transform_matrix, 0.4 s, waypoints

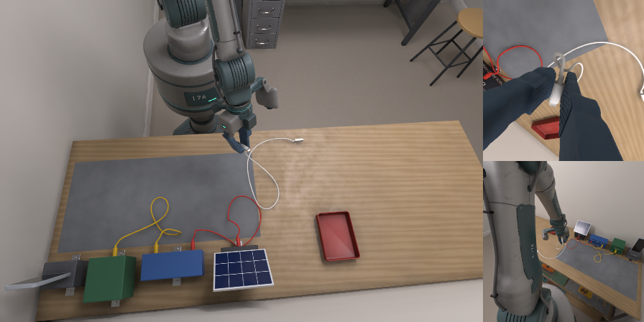R 494 47 175, 28 4 -96, -47 88 -10, 11. Base. Camera 815 -99 852, -37 17 -91, 33 94 4
matrix: -0.839 -0.469 0.277 0.494 -0.478 0.877 0.035 0.047 -0.260 -0.103 -0.960 0.175; gripper: 0.011
base: 0.000 0.000 0.000

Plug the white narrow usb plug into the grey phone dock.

matrix: -0.938 -0.220 0.269 0.473 -0.246 0.967 -0.067 -0.117 -0.245 -0.129 -0.961 0.163; gripper: 0.000
